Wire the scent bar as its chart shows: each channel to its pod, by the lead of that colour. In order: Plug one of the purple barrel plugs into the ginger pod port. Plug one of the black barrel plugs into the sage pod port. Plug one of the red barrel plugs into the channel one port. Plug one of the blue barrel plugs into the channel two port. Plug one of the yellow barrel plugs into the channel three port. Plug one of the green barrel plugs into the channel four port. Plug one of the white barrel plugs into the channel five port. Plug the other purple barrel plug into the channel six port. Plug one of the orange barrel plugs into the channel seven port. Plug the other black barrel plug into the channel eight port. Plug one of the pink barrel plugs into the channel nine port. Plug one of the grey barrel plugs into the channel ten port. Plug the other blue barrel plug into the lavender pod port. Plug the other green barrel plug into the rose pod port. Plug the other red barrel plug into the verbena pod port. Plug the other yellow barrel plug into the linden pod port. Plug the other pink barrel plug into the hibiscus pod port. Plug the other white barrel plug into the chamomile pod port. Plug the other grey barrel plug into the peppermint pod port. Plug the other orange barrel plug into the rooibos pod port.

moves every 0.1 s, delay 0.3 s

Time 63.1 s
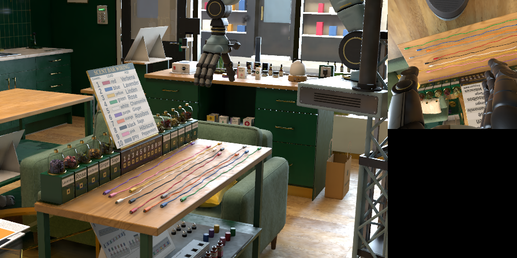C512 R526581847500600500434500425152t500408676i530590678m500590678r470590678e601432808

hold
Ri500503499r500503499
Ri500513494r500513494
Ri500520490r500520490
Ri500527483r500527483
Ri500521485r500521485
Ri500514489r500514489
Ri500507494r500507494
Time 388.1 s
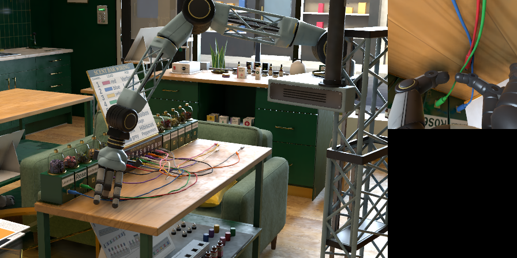C512 R427669735478597489520493402011t500482658i530624657m500515659r470625657e504515789

R505500486e500500488
R508500489m500502501e502495489
R511500493e502494491
R514499497e503490493
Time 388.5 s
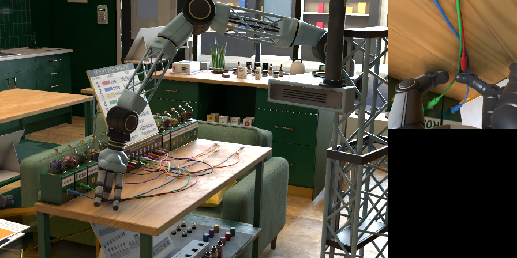C512 R428669730477597489520494402011t500482657i530624657m500515660r470625657e504514784

R515499500e503489494
R516499502e503489494
R516500503e503490495
R515500503e503491495
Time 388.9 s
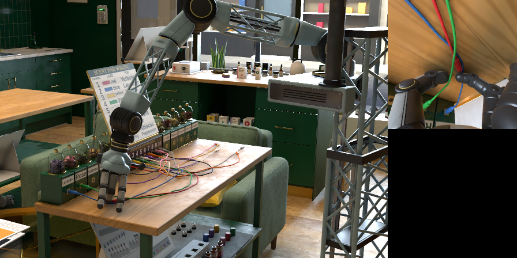C512 R432669727477597489520494402012t500481658i530624657m500517660r470625657e505511781

R512500505m500499500e503491496
R508500506e502494500
R502500509e500498505
R499500512e499500510
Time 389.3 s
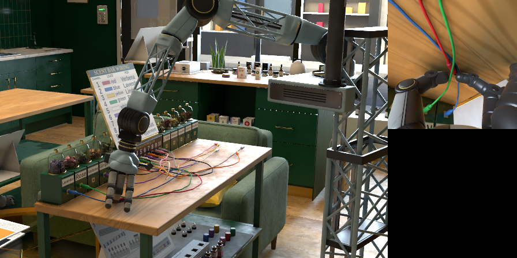C512 R438669728477597489520494402012t500481658i530624657m500517660r470625657e506508779

R497500514e499500512
R497500515e499500513
R497500514e499501512
R499499510e500499508
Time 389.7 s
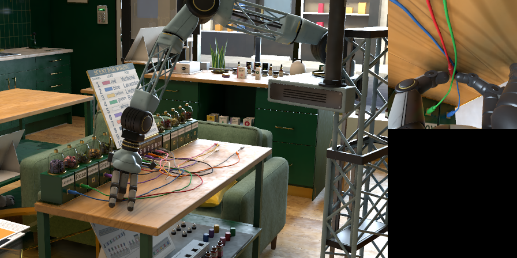C512 R439669731477597489521494402012t500481658i530624657m500516660r470625657e507506780

R500499504e500500503
R501499498e500500499
R500500496e500501497
Re500500497
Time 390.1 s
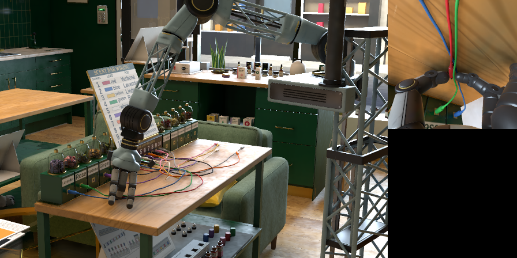C512 R438669737478597489521494402012t500481658i530624657m500516660r470625657e506506785

R500501499
R501503500
R501505500
R501504501
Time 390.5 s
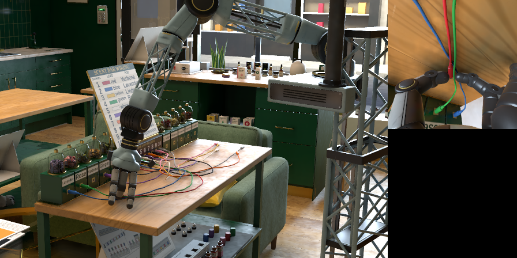C512 R438669736478597489521494402012t500481657i530624657m500516660r470625657e506506784

Rm500501501
hold
hold
R501494501t500500501
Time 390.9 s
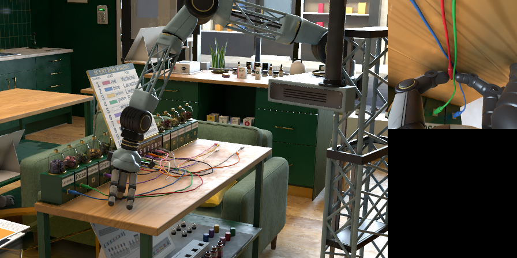C512 R438669735477597489521494402011t500481657i530624657m500515659r470625657e506507784

R502484502m500501502
R504474502
R506470501
R507473501m500499500
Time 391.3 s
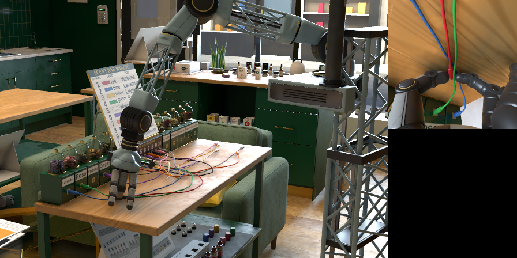C512 R439668736478597489520494402012t500481658i530624657m500516660r470625657e507505784

R505480501m500499499
R503489501
R501496500
hold
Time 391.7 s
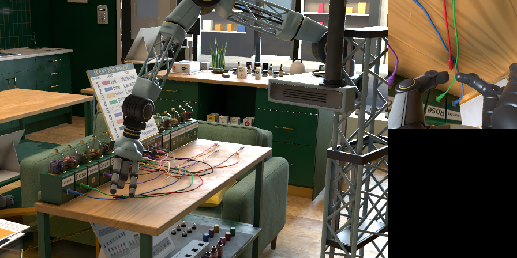C512 R440658736477597489521494402012t500481658i530624657m500517661r470625657e509497786

hold
hold
R492503506499499500500
R483506512500497500500
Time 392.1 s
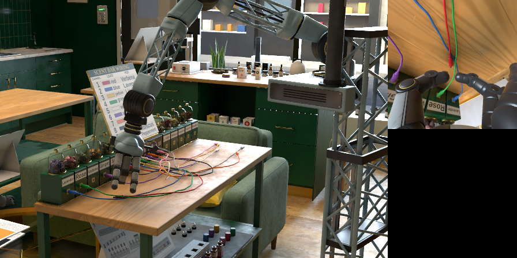C512 R441655736477597489521494402011t500481658i530624657m500516660r470625657e510495787

R473511520500495500500
R471514520500493500500
R478521516499494500500
R487525509499496500500
